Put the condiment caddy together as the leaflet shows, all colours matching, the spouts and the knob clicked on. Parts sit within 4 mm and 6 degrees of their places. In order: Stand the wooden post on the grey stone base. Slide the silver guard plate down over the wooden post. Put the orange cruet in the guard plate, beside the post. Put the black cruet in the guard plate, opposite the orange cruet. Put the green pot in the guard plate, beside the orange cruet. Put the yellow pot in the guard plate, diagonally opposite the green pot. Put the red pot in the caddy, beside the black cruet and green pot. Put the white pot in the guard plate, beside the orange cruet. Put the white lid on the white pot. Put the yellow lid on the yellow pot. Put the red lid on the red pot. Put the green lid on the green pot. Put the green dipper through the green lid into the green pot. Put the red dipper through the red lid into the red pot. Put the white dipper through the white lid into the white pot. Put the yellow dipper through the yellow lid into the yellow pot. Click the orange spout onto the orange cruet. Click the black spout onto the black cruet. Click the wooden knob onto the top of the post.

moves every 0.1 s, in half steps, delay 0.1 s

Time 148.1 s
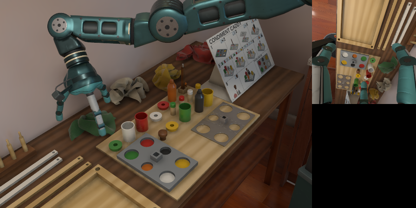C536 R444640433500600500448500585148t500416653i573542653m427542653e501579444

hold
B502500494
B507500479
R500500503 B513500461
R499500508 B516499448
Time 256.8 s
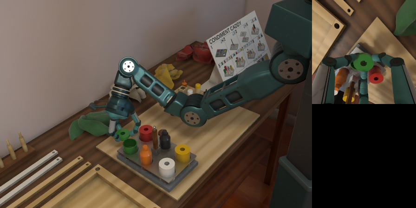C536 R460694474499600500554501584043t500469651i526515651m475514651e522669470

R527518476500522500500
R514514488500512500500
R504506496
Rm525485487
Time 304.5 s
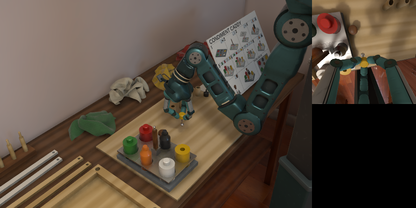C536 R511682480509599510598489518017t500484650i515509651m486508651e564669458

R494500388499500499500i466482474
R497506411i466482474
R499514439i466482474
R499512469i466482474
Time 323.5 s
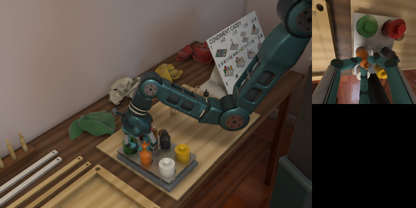C536 R478691454513598512591484537018t500484651i516509651m485509651e547657450

R500490500
hold
hold
hold
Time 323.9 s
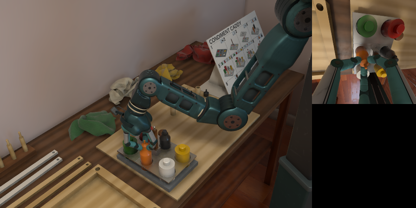C536 R478689454514598512591483537018t500484651i516509651m485509651e547657450

hold
hold
hold
hold
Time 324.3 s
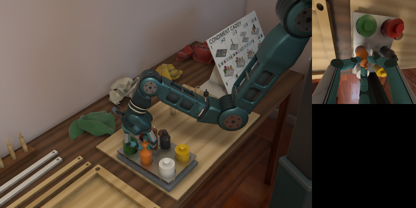C536 R478689454514598512591483537018t500484651i516509651m485509651e547657450

hold
R501504501t500508497i489494495m510494495
R500508500t500499500i499500500m501500500
R500506500i501500500m499500500
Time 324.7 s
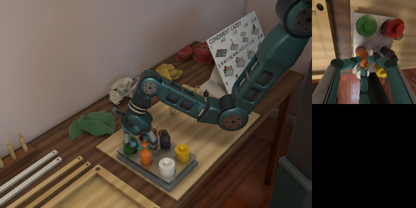C536 R478690454514598512591483537019t500483652i516509652m485509652e547657450

R500500500t500499500i501501500m499501500
R500498500t500498499i501501499m498501499
R500494500t500497500i502501500m498501500
R501474501t500490500i508505500m492505500
R505450507501500501500t500490501m492505501
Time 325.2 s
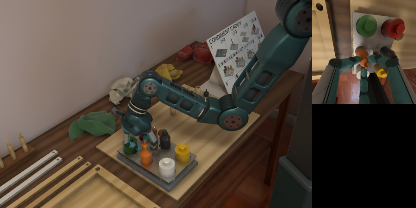C536 R478689454514598512591483537024t500481651i519511652m482510652e547657450

R517432529501498501500
R532430554501498501500
R544450576501498501500t500498500m498501500
R552476588501498501500
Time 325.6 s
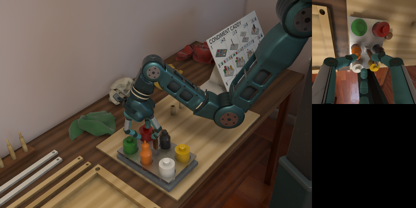C536 R482677459512598513591484538042t500471652i526515652m475514652e544656452

R555506594501496501500
R556524592
R556530592503498500500
R555528594504498501500
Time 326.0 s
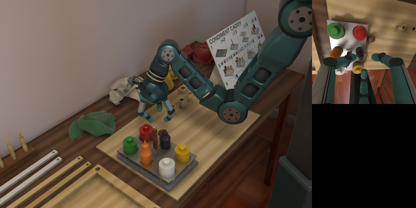C536 R493677478510599514591485540044t500470652i526515652m474515652e551658459

R555526594503496503500
R555526594
R555528594501498501500
R554530592503498503500
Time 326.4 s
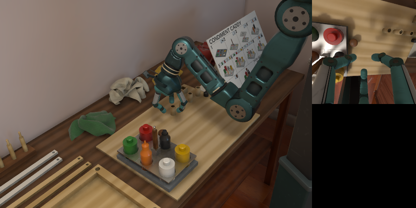C536 R504682497508599515590486541044t500470652i526515652m474515652e560660464

R554530592
R555530591503496500500
R555530594
R554530592
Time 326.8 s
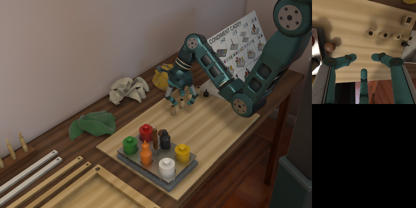C536 R515688516507598516589487543044t500470652i526515652m474515652e564660470

R554532592500498500500
R554532592
R555532591503496500500
R554532590
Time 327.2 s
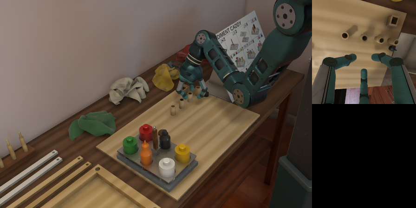C536 R526695536506598516589487544044t500470652i526515652m474515652e567657479

R554532592
R551530590500498500500
R541530573
R531526550500498500500
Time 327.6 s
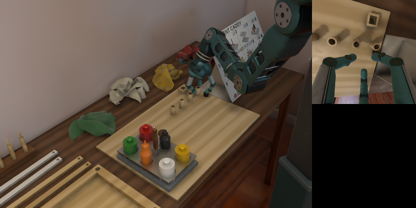C536 R536701552506598517588487546044t500470652i526515652m474515652e569652490

R517516526
hold
hold
hold
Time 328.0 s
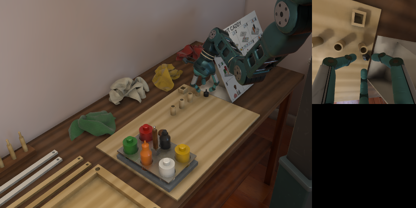C536 R542705562506598517587487547044t500470652i526515652m474515652e570648496

hold
hold
R506518505t500504500i496498500m505497500
R513536509t500510500i491495500m509495500
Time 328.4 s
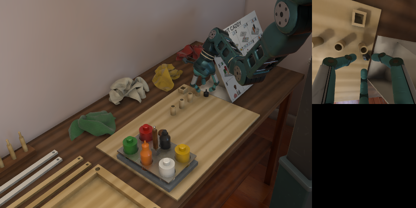C536 R542705561506598517587487547044t500470652i526515652m474515652e570649496

R516542512t500511500i490494500m510494500
R512536511t500511500i490494500m510494500
R506526505t500501500i497499499m503498499
R503516503t500507497i491495495m510494495
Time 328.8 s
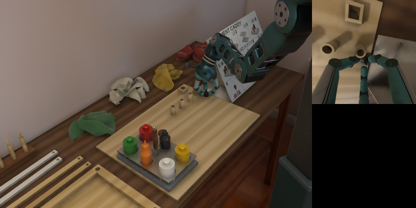C536 R544713563506598517587487547022t500481652i517510652m483510653e571647498

R501510499i492495496
hold
Rt500507498i491495497m510494496
Rt500507497i490494496m511494495
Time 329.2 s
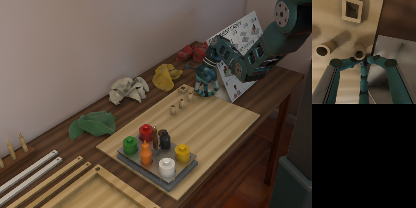C536 R544714564506598518587487547018t500482651i515509651m485509651e571647498

Rt500508497i489494495m512493494
R500504497t500509496i488493494m513493493
R496486496
R490464491t500510495i486492493m515492492
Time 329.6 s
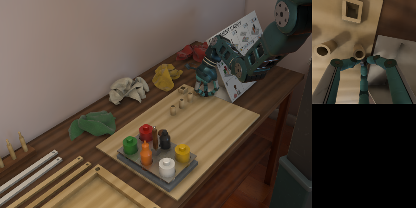C536 R544714564506598518587486547017t500483652i515508651m486508652e571647498

R482442484t500512495m515491492
R477434471500502500500t500510495i490494495m514492492
R466446445500506500500t500512494i487493493m516491491
R454464417500510500500t500514493i485492491m518490489
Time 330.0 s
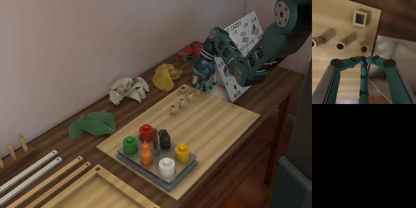C536 R540702559506598518588487546015t500483652i513507651m486508651e570649495

R447474400499512499500i484491490m519489488
R447476398499512499500t500515492i483491490
R449476402500512500500
R449476402500512500500
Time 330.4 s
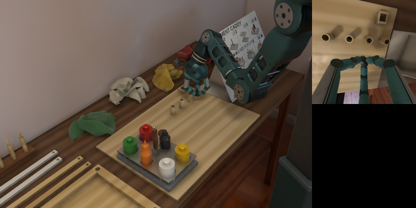C536 R530697539508598517591486538015t500483651i513507651m486508651e568657481

R447476400499512501500
R447476400499512501500
R449478399499512499500
R449480399499512499500t500512494i486492492m516490491
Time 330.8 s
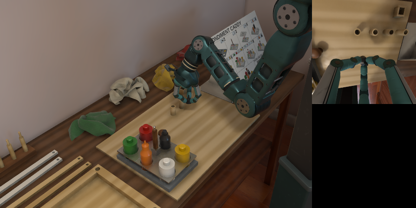C536 R519692519509598516594486530015t500484651i513507651m486508651e567661469

R447482400499512501500t500510496i489494494m513492493
R447482400499512501500m513492493
R449482402500510500500m513491493
R447482400500510500500t500510495m513491493
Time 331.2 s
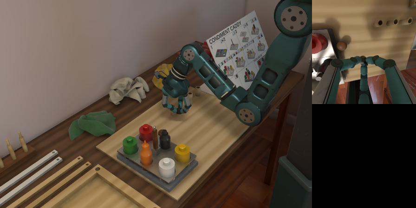C536 R509688498511598515597486522015t500483652i513507651m486508651e566662461

R447484400499512501500m513491493
R450484403499512501500m513491492
R460496423500510500500m513491492
R471506443500506500500m513491492
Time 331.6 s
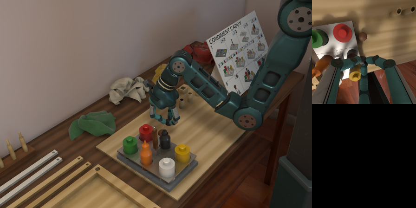C536 R498684478511598515598486515015t500483652i513507651m486508652e562662455

R485508472m513491492
R495502490499502501500m513491492
R500500500m513491492
Rm513491493
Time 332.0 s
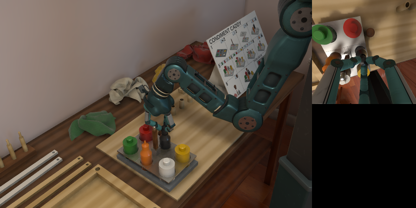C536 R495686472512598515598486512015t500483652i513507651m486508652e560662453

Rm512491493
Rm512491493
Rm513491492
Rm513490492
Rm512490492
Rm512490492
R500500500501500499500m512490492
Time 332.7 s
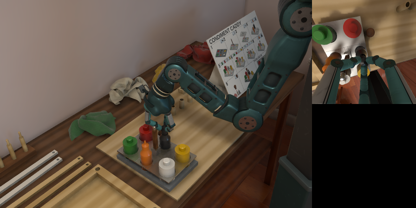C536 R495686473512598514598487512015t500483652i513507651m486508652e560662453

R500498497511500497500m512490493
R497498494521500495500m512490493
R498498493525498493500m512490493
R498500493525500493500m512490492
